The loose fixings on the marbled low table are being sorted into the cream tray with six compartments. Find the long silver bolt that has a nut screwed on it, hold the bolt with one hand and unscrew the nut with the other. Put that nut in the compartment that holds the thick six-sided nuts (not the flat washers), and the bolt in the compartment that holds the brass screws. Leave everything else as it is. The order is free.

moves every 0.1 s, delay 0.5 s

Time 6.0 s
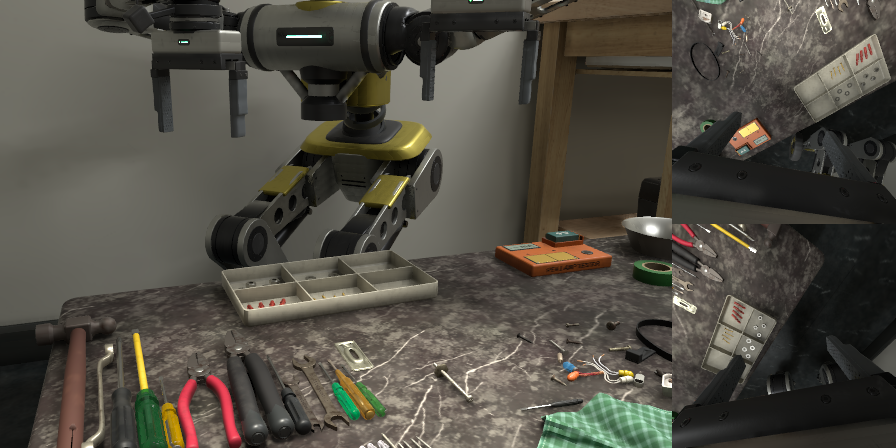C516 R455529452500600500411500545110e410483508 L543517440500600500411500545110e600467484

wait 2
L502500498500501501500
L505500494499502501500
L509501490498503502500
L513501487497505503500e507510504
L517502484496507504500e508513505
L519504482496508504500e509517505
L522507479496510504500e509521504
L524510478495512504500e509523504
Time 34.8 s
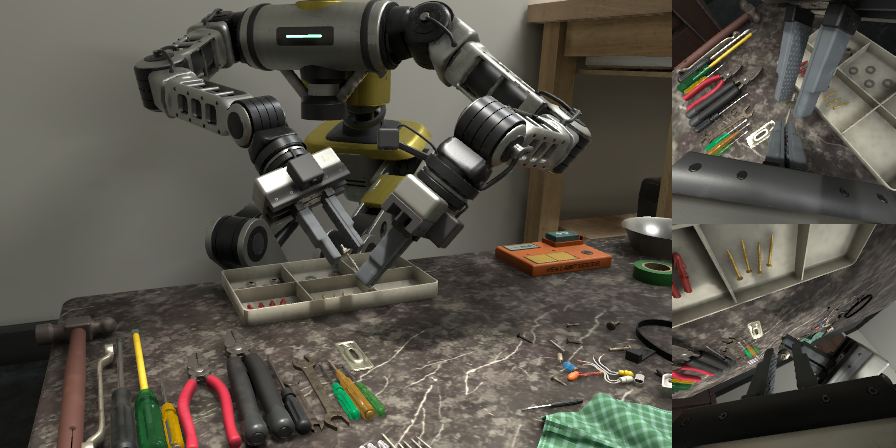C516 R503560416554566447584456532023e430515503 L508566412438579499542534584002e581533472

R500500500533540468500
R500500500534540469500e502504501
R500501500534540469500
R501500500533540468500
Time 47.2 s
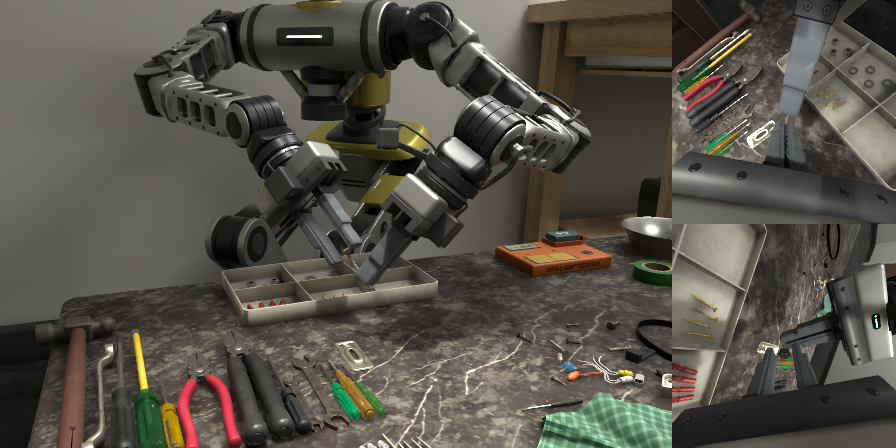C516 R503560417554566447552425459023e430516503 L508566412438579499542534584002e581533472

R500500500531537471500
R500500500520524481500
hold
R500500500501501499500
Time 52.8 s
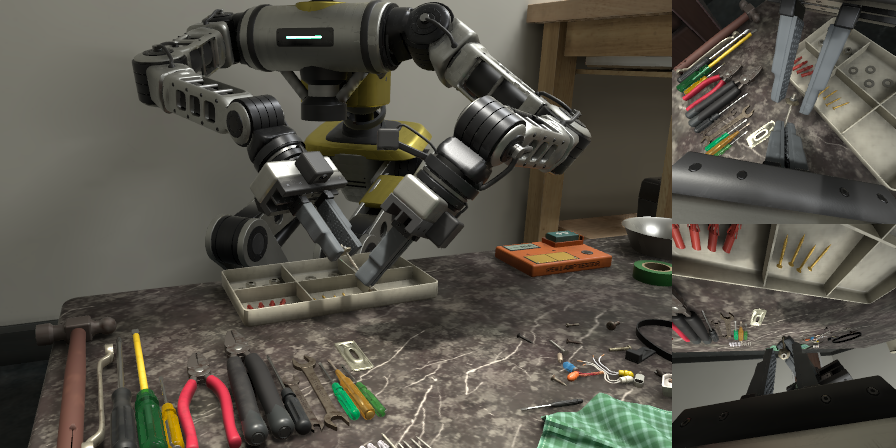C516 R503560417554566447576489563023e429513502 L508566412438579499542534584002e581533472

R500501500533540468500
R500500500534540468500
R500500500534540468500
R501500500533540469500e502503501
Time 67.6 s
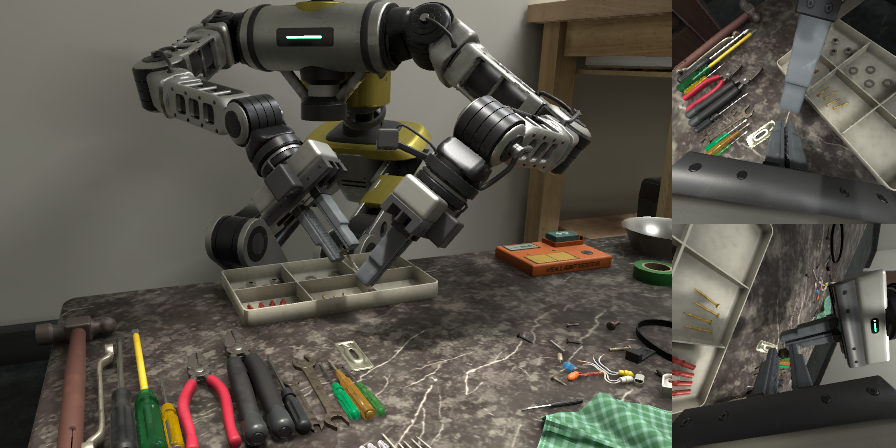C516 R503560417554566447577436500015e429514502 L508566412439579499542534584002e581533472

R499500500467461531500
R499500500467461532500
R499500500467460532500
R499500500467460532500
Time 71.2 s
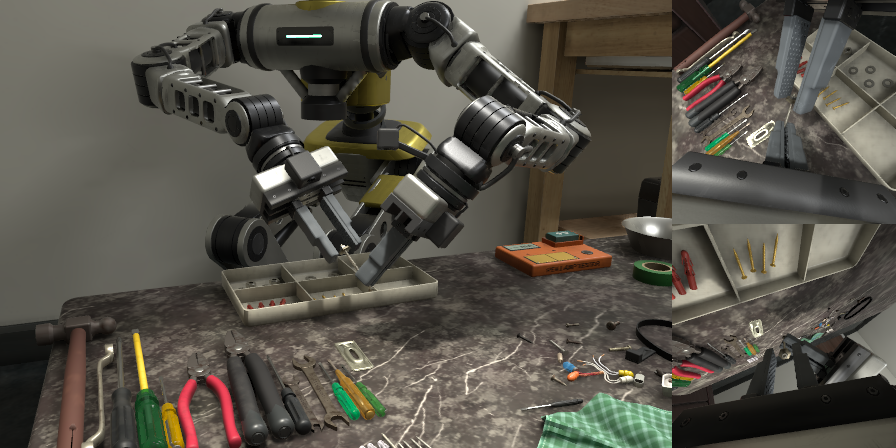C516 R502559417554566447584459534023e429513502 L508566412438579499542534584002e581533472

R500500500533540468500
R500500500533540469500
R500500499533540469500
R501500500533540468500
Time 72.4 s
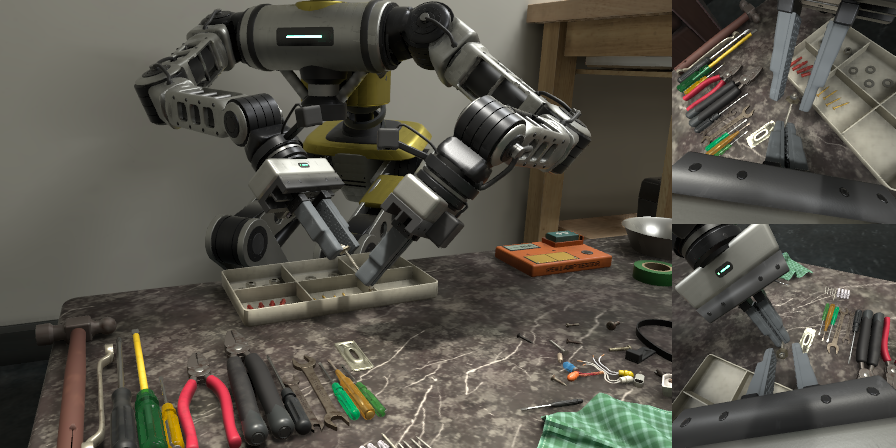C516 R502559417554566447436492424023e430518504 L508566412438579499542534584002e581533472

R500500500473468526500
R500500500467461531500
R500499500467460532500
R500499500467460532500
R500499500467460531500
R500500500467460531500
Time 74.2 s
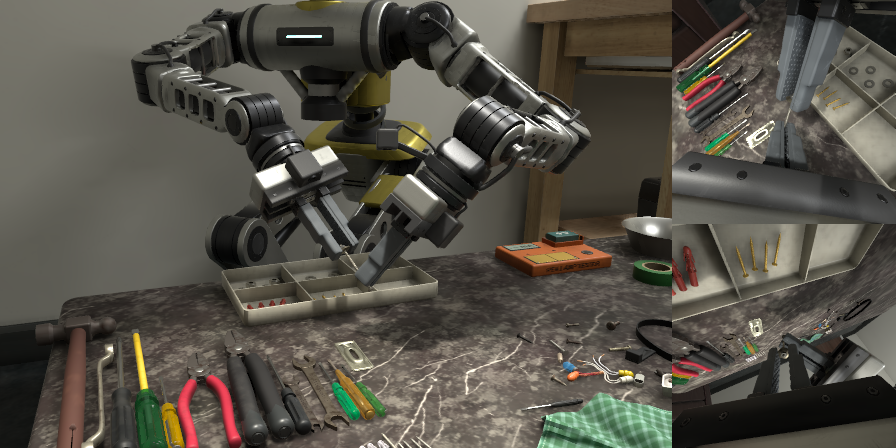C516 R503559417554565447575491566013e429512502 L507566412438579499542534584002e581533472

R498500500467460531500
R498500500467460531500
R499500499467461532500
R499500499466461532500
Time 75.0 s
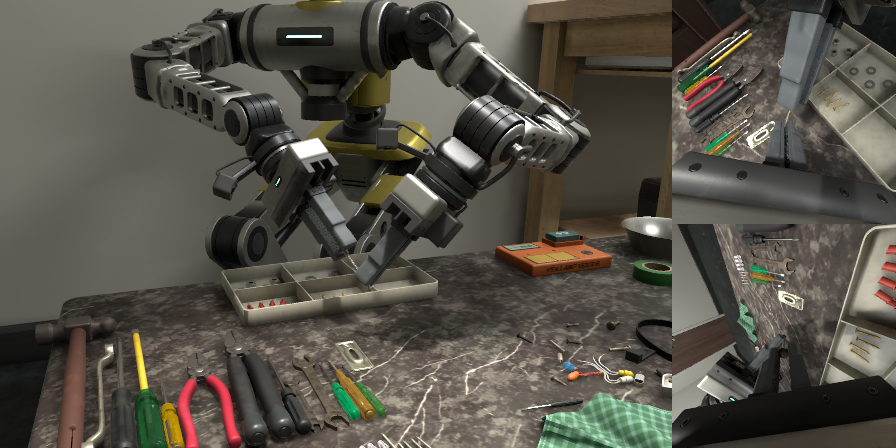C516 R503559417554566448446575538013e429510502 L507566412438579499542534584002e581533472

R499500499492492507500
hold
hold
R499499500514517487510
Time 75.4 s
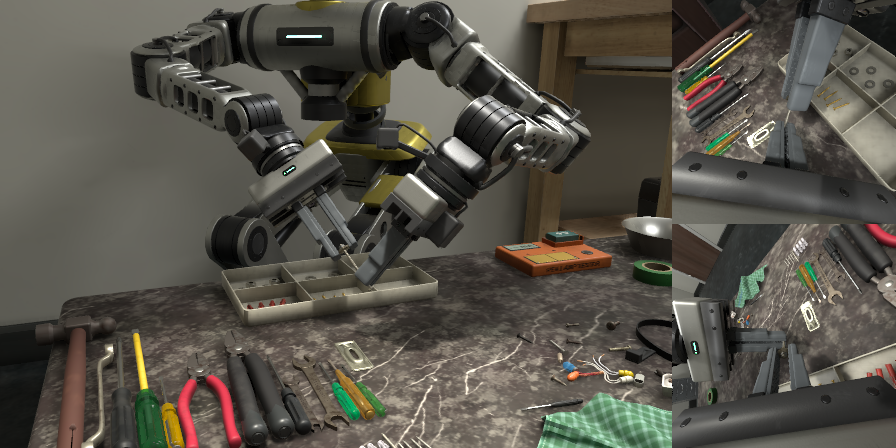C516 R503559417554566447416541465013e429510501 L507566412438579499541534584002e581533472

R499499500528533474500
R501500500533540468500
R501501500533540468500
R501500500533540468500
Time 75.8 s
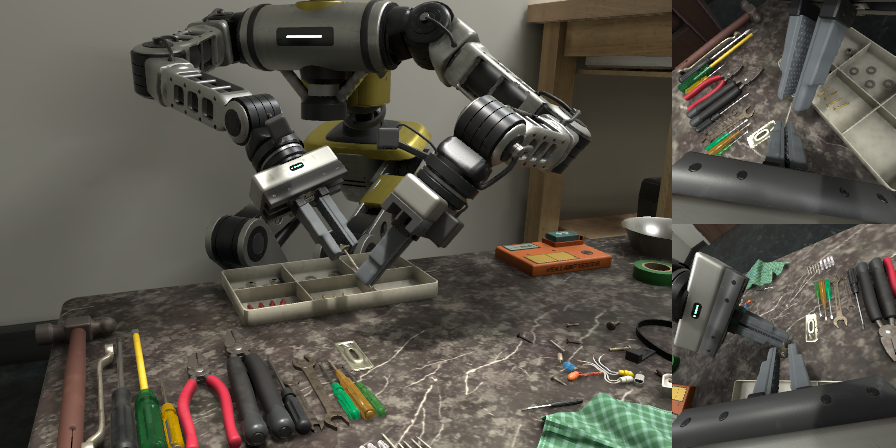C516 R502559417554566447418526449013e429510501 L508566412438579499541534584002e581533472

R500500500533540468500
R500500500533540468500e500498499
R500500500533540468500
R501500500533539468500
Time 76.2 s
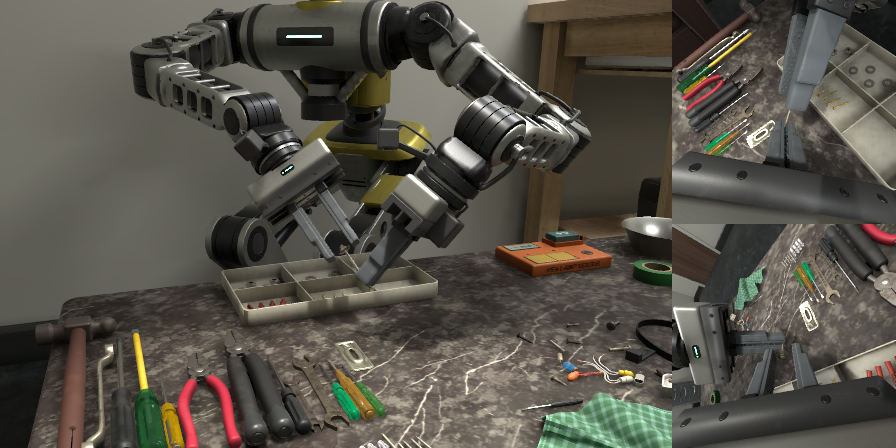C516 R502559417554566447424565505023e429510502 L508566412438579499542534584002e581533472

R500500501533539469500
R500500500533540469500
R500500500533540468500
R500501500533540468500
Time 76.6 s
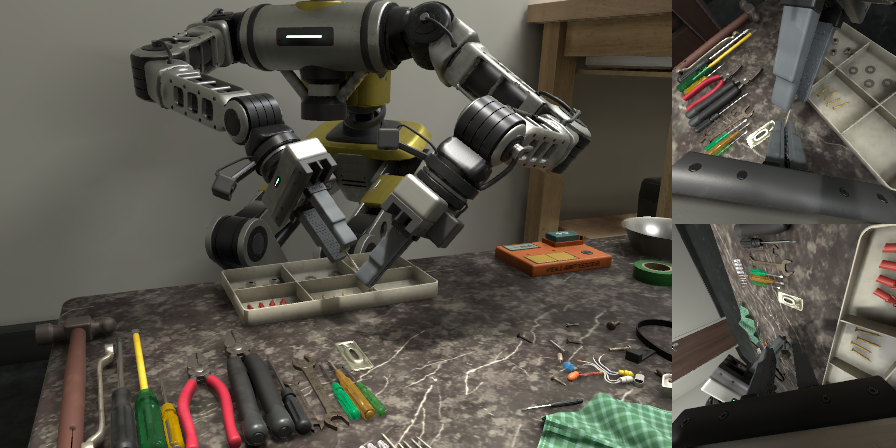C516 R502559417554566447482570569023e429510502 L508566412438579499542534584002e581533472

R500500500533540468500
R500500500533540468500
R500500500534540468500
R500500500533540469500
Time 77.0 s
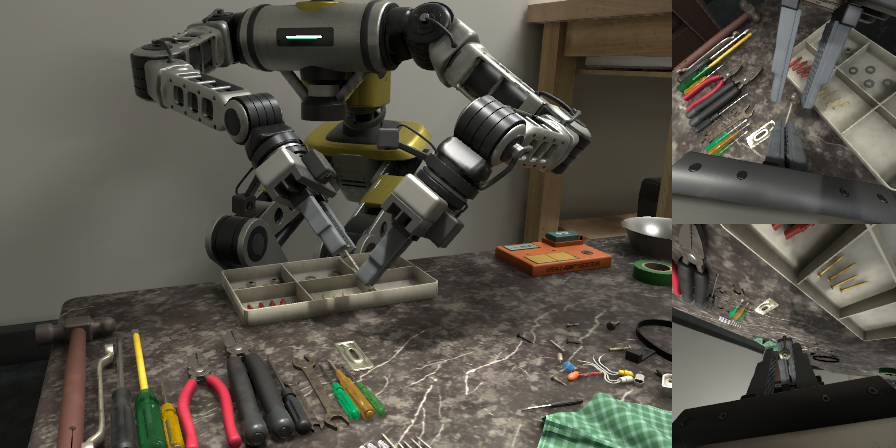C516 R502559417554566447553523582023e429511502 L508566412438579499542534584002e581533472

R500500500533539469500
R500500500533539468500
R500501500533540468500
R500500500533540469500
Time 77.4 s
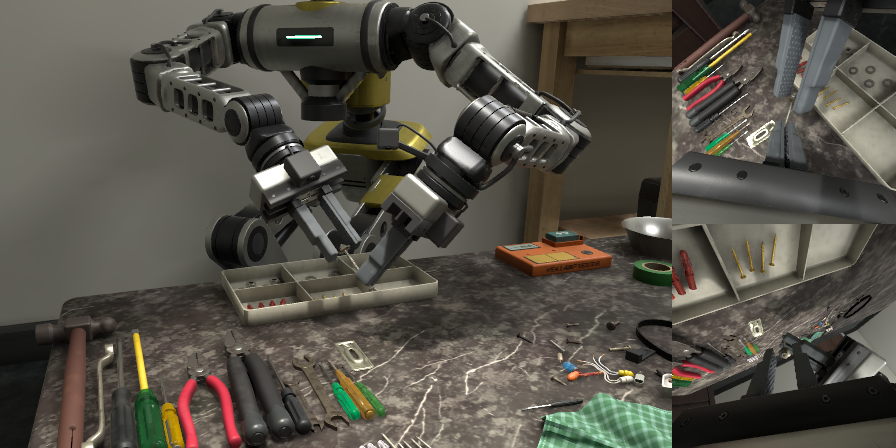C516 R502559417554565447584458533023e429513502 L508566412438579499542534584002e581533472

R500500500534540469500
R500500500533540468500
R501500500533540468500
R500500500533540468500
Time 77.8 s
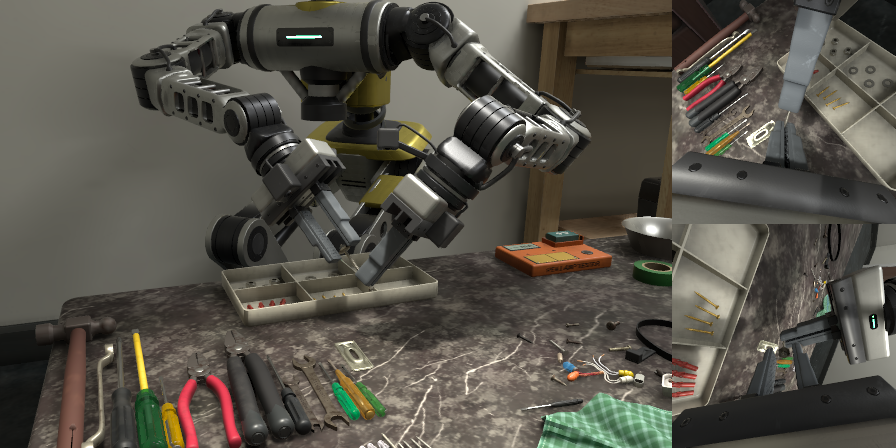C516 R502559417554565447552425460023e429515503 L508566412438579499542534584002e581533472

R500500500531537471500
R500500500520523482500
R501500500507509493500
hold
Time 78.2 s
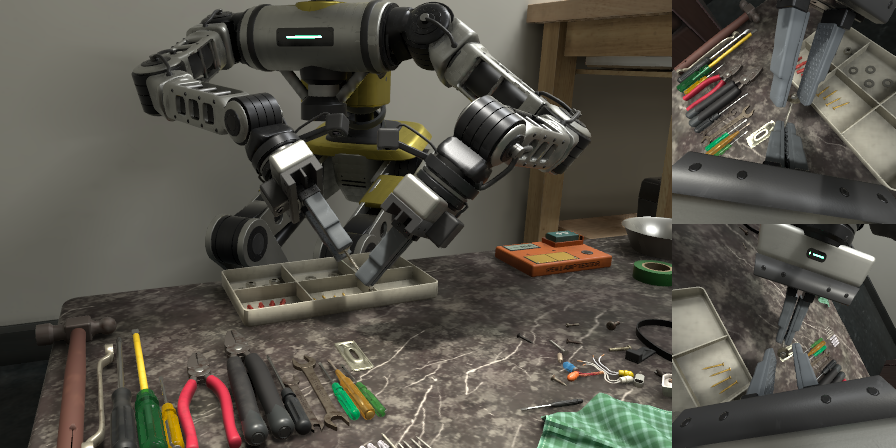C516 R502559417554565447481448417023e429517503 L508566412438579499542534584002e581533472

hold
R500500500487483513477
R500500500473467526500
R500499500467460531500
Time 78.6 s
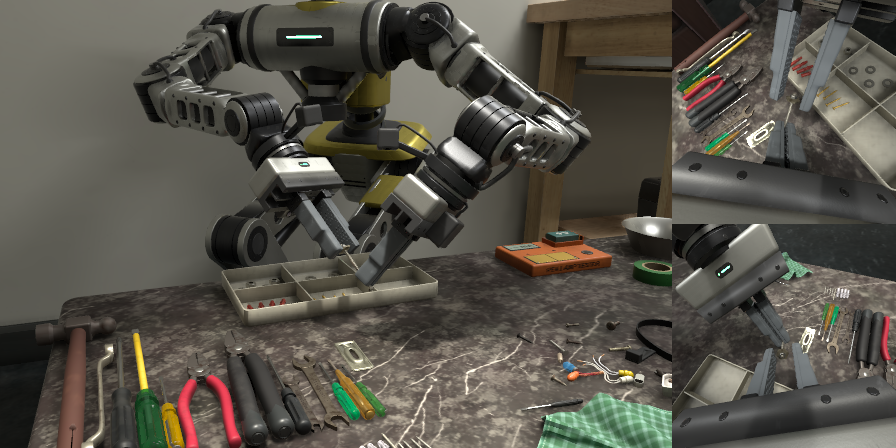C516 R502559417554566447435492424023e430519504 L508566412438579499542534584002e581533472

R499500500467460532500
R500500500467460532500
R500500500467460532500
R500499500466460531500
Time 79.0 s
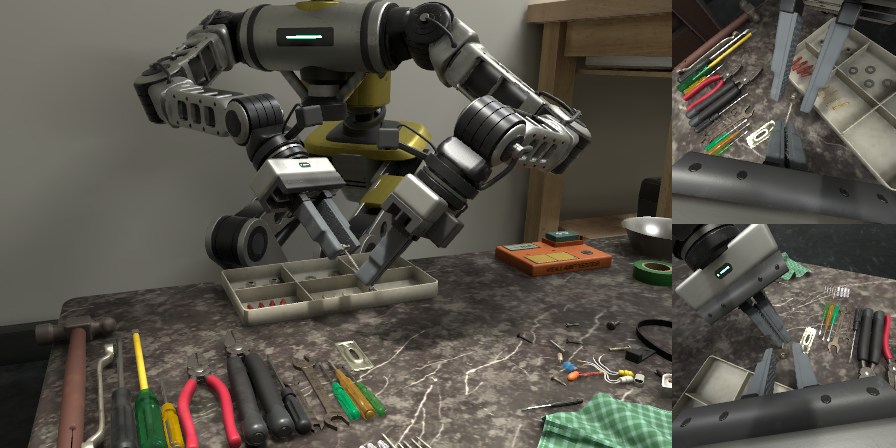C516 R503559417554566447450475417015e430518503 L508566412438579499542534584002e581533472

R500499500466460531500
R499500500467460532500
R499500500467460532500
R499500500467460532500
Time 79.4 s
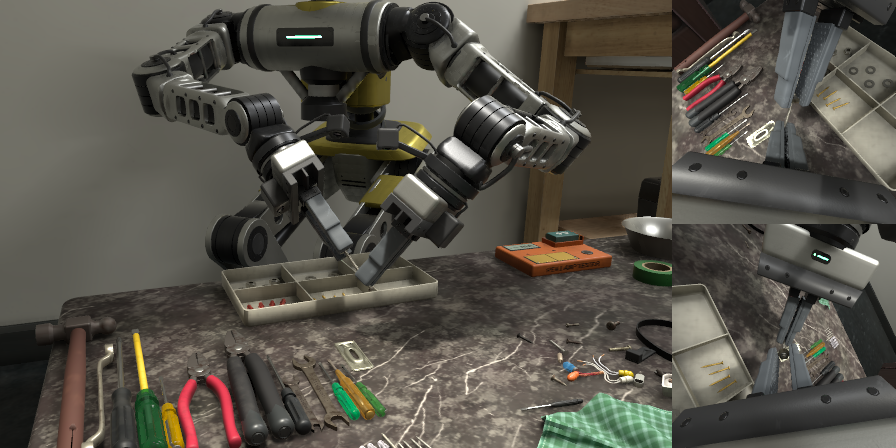C516 R503559417554566447522429433015e429515503 L508566412438579499542534584002e581533472

R499500500467460531500
R499500500467460531500
R499500500467460532500
R499500500466461532500
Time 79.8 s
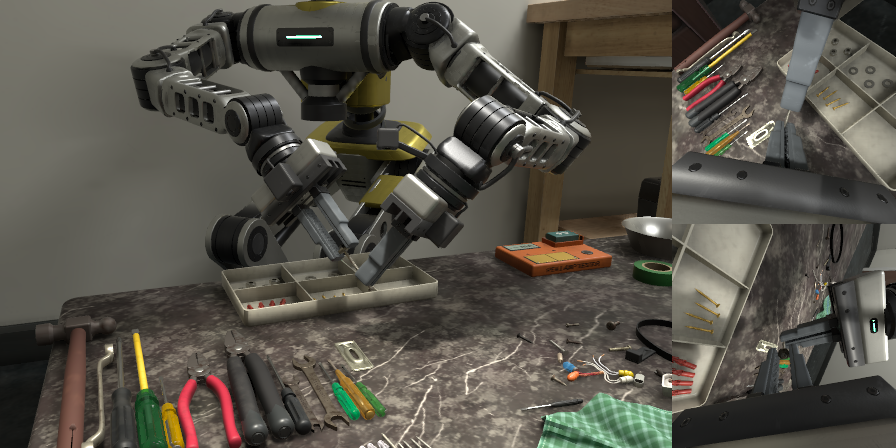C516 R503559417554566447577437500015e429513502 L508566412438579499542534584002e581533472

R499500500466460532500
R499500500467460532500
R499500500467460532500
R499500500467460532500
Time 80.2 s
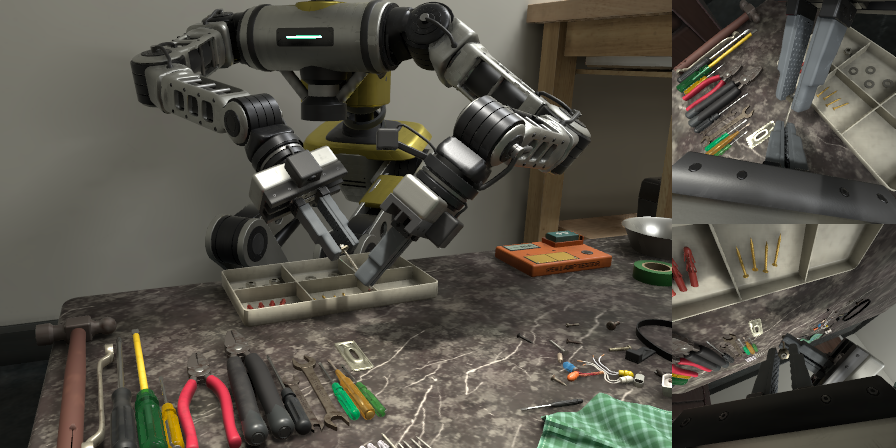C516 R503559417554566447575492566015e429512502 L507566412438579499542534584002e581533472

R499500500467461532500
R499500499467461532500
R499500499467460532500
R499499500467460532500
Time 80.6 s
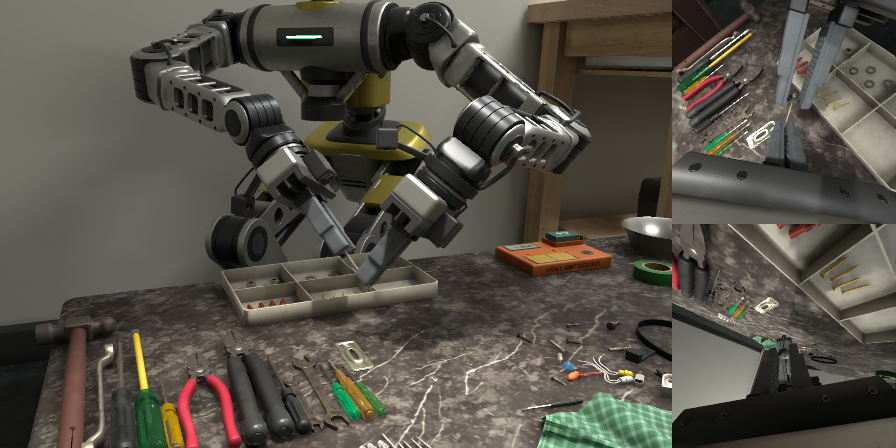C516 R503559417554565447516554583015e428511502 L507566412438579499542534584002e581533472

R499499500467460532500
R499499499467460532500
R499500499469463530500
R499500500480477519500
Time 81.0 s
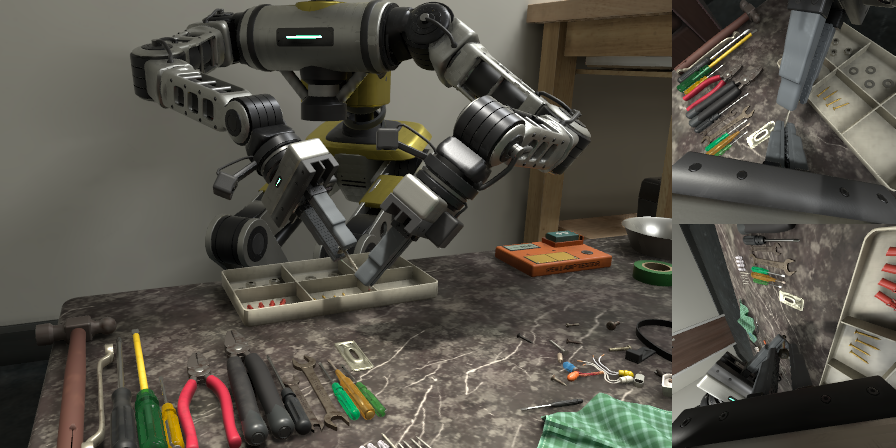C516 R503559417554565447446575537015e429510502 L507566412438579499542534584002e581533472

R499500500492492507500
hold
R499500500500500500500
hold
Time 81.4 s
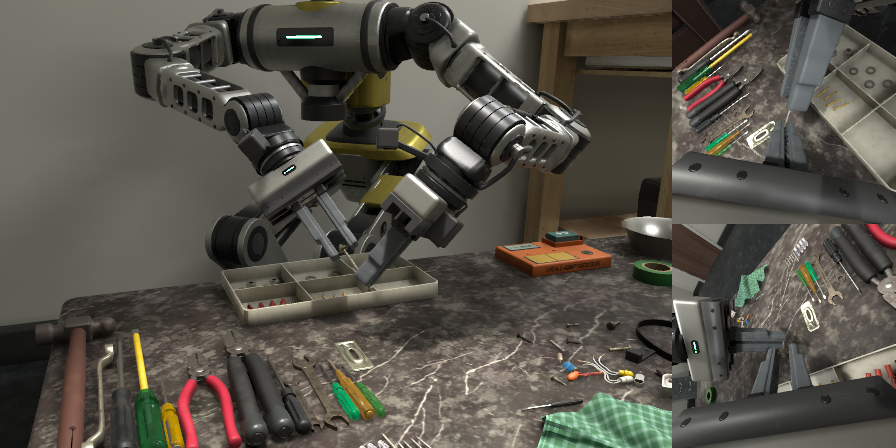C516 R502559417554566448416540464015e429510501 L507566412438579499542534584002e581533472

hold
R499500499514517487510
R499500499528533474508
R500500500533540468500
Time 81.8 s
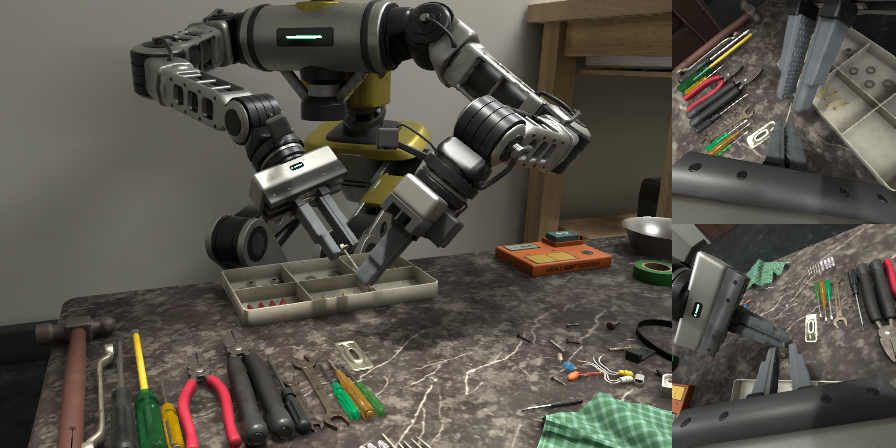C516 R502559417554566447418525449015e428510501 L507566412438579499542534584002e581533472

R501500501533540468500
R501500501533540468500
R501500500533540468500e501497499
R501500500533540469500
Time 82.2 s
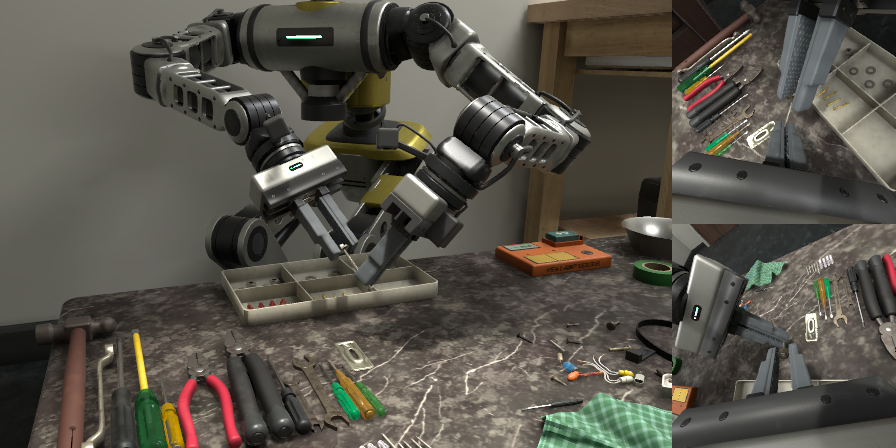C516 R502559417554566447416542466025e428510502 L508566412438579499542534584002e581533472

R500499500533539469500
R500500500533539468500
R500500500533540468500
R500500500533540468500
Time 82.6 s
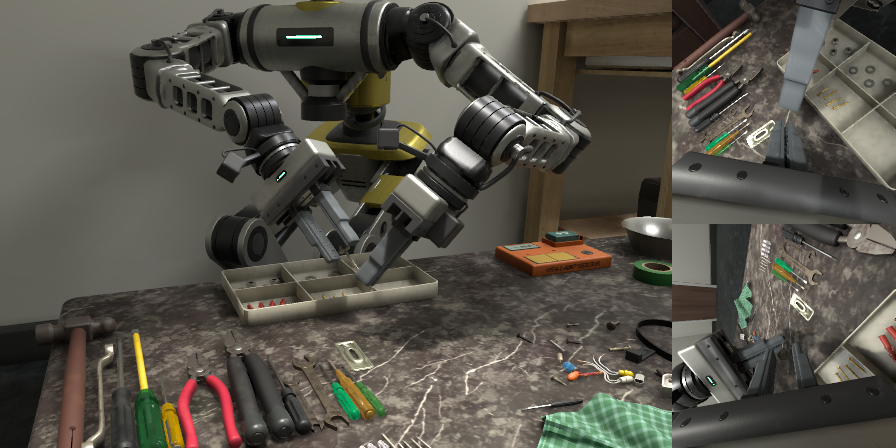C516 R502559417554565447447575540023e428510502 L508566412438579499542534584002e581533472

R500500500533540468500
R500500500533540468500
R500500500533540469500
R500501500533540469500
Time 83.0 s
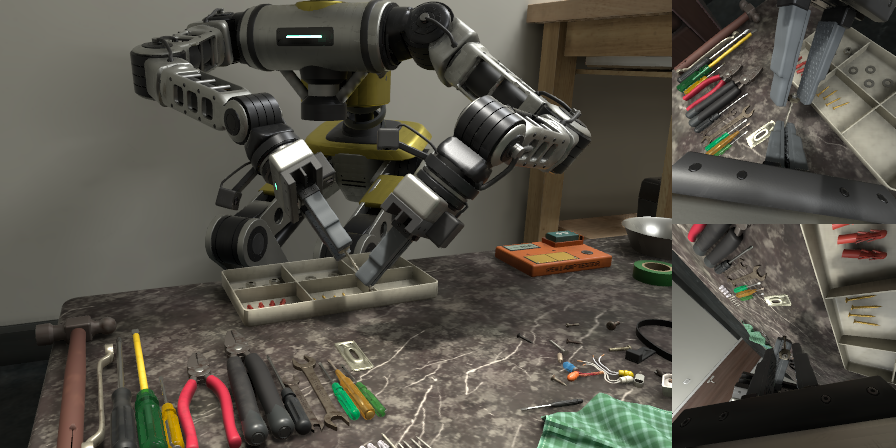C516 R502559417554566447518552583023e429510502 L508566412438579499542534584002e581533472

R501501500533540468500
R501500500533540468500
R500500500533539468500
R500500500533539468500
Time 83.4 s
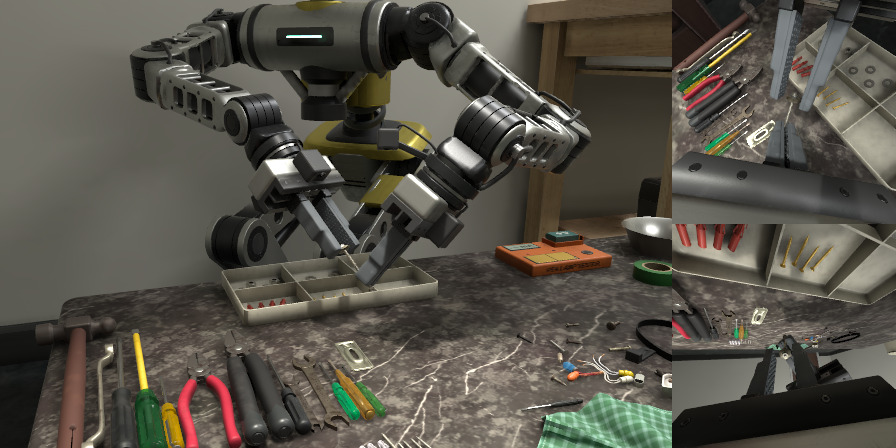C516 R502559417554565447576490565023e428511502 L508566412438579499542534584002e581533472

R499500500534540468500
R500500500534540469500
R500500500533540469500
R500500500533540469500
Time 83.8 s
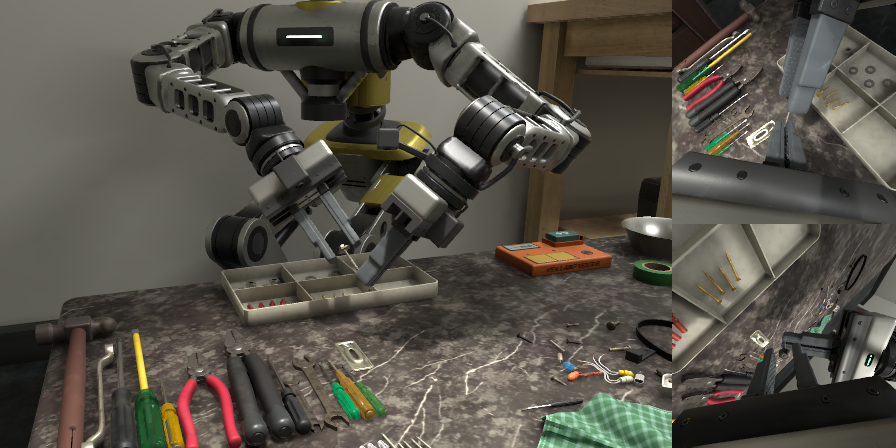C516 R502559417554565447577436498023e429513502 L508566412438579499542534584002e581533472

R500500500533540468500
R500500500533540468500
R500500500531537471500
R500500500520523482500
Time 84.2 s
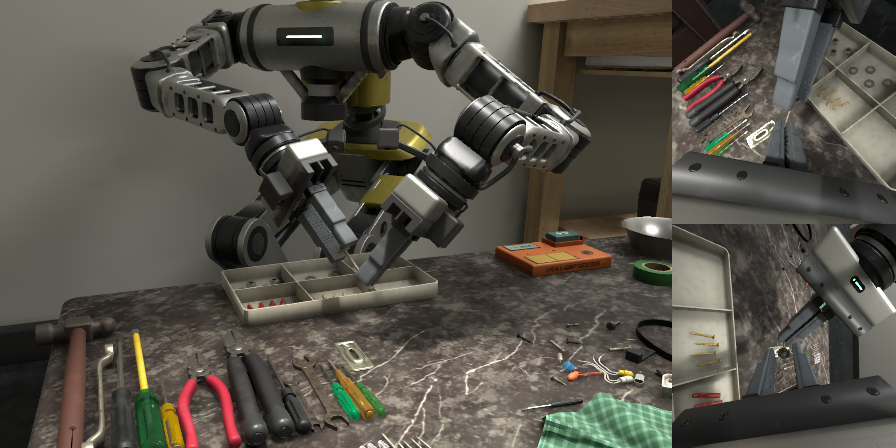C516 R502559417554566447520429432023e429515503 L508566412438579499542534584002e581533472

R501500500507509493500
hold
hold
R500500500486483513477
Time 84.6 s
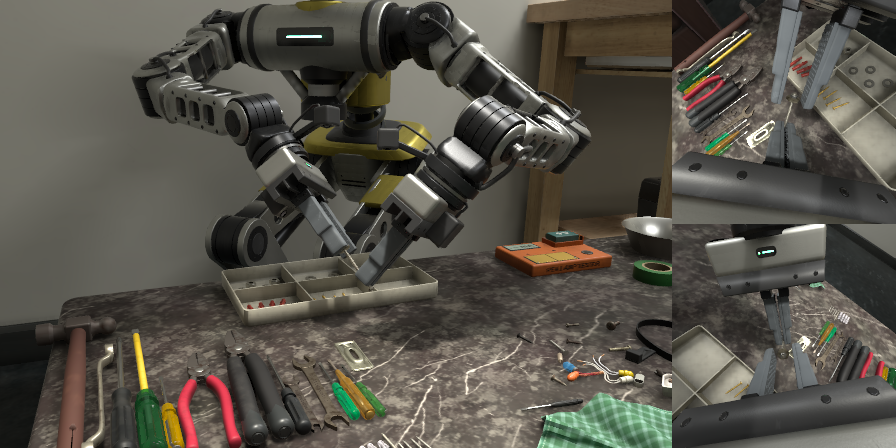C516 R502559417554566447449475418023e430518503 L508566412438579499542534584002e581533472

R500500500473467526500
R499499499467461531500
R499499500467460531500
R499500500467460532500
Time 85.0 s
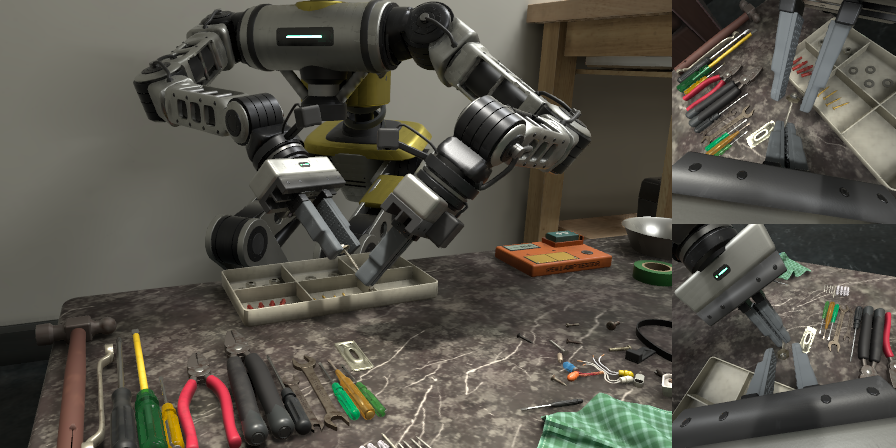C516 R503559417553566447436491424023e430518504 L508566412438579499542534584002e581533472

R500500500467460532500
R500500500467460532500
R500500500466460531500
R500500500466460531500
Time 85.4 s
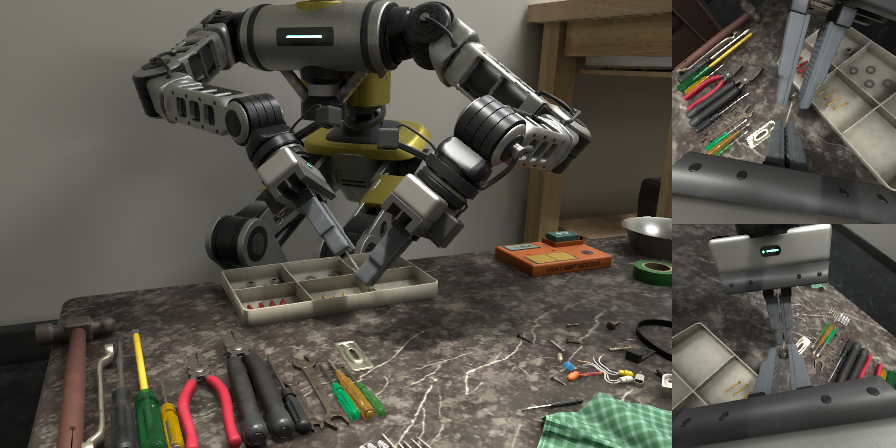C516 R503559417554565447485445418013e429516503 L508566412438579499542534584002e581533472

R499500500467461532500
R499499500467461532500
R499500500467460532500
R499500500467460532500
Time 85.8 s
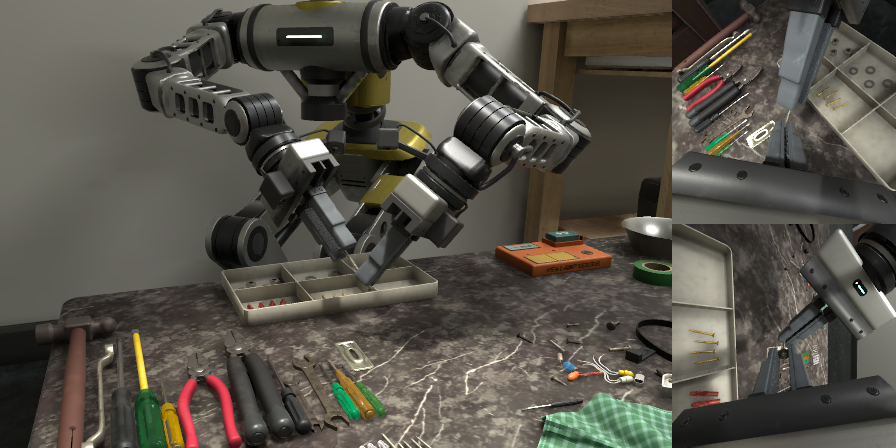C516 R503559417554566447556425464013e429514502 L508566412438579499542534584002e581533472

R499500500467460532500
R499500500467460531500
R499500500467460531500
R499500500467461532500
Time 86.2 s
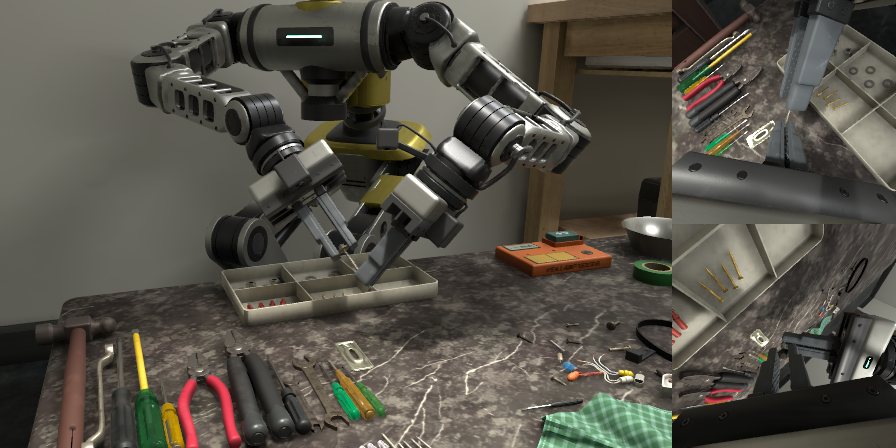C516 R503559417554566447584461537013e429512502 L507566412438579499542534584002e581533472

R499500500467461532500
R499500500467460532500
R499500499467460532500
R499500499467460532500
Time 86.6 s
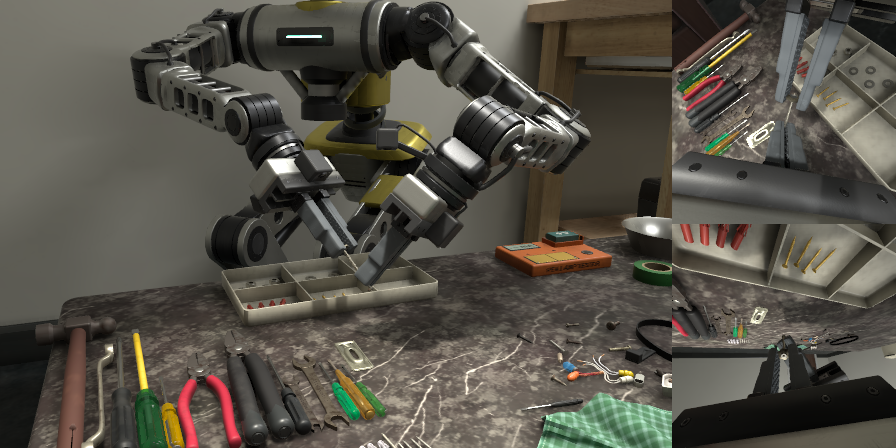C516 R503559417554565447550526583013e429511502 L507566412438579499542534584002e581533472

R499499500467460532500
R499499500466460532500
R499499499466460532500
R499500499467461532500
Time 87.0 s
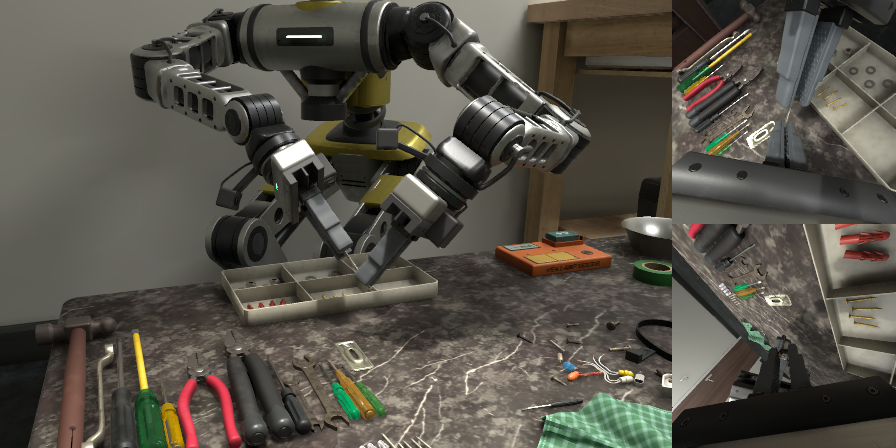C516 R503559417554566447478571566013e429510502 L507566412438579499542534584002e581533472

R499500500469463529500
R499500500480477519500
R499500500493492507500
hold
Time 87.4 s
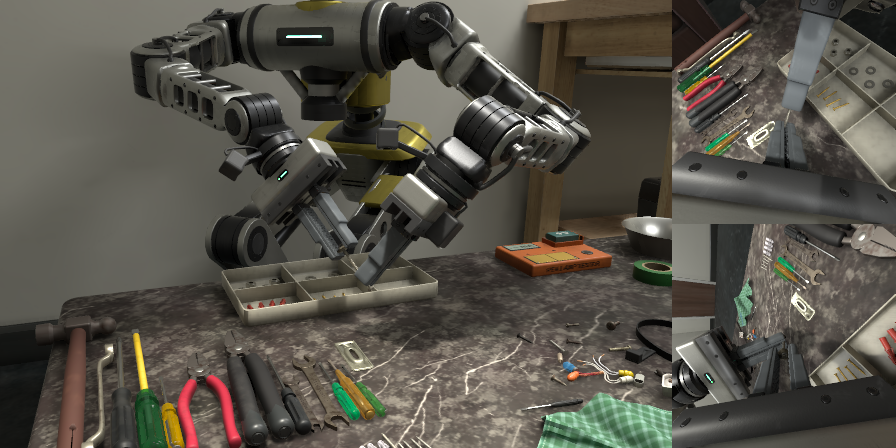C516 R503559417554565447423563500013e428510502 L507566412438579499542534584002e581533472

hold
R499500500514516487510
R499500500527533474500
R501500500533540469500
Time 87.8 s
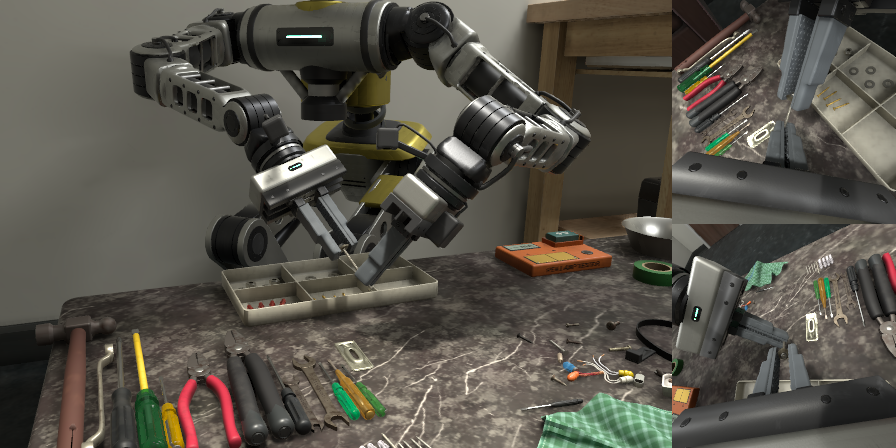C516 R502559417554565447418525449013e428509501 L507566412438579499542534584002e581533472

R501500500533540469500
R501500500533539468500
R500500500533540468500
R500500500533540468500e500497499
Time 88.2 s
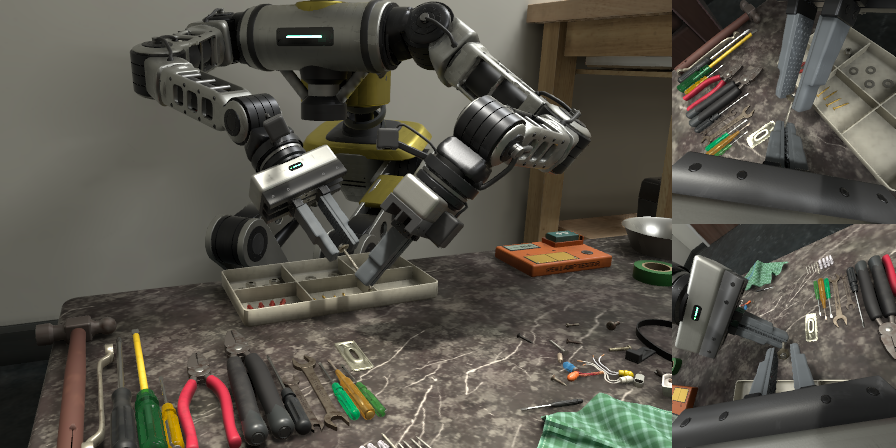C516 R502559417554566447416542466023e428510502 L508566412439579499542534584002e581533472

R500499500533540468500
R500499500533540468500
R500500501533540468500
R500501501533539469500
